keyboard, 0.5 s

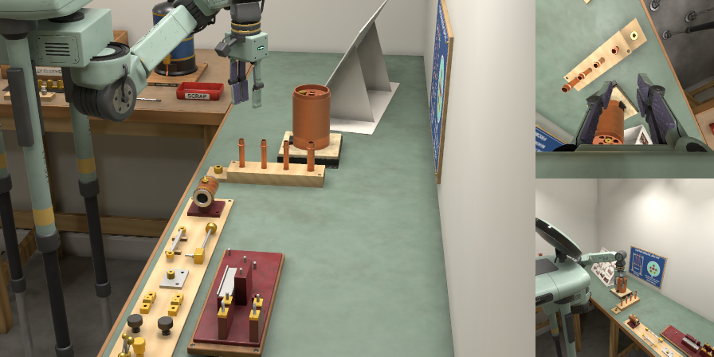R -50 607 1693, 1 100 0, -73 1 68, 40. Camera 783, 0 43 90, 100 1 0

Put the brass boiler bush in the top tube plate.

> a45 f26 s27 e35
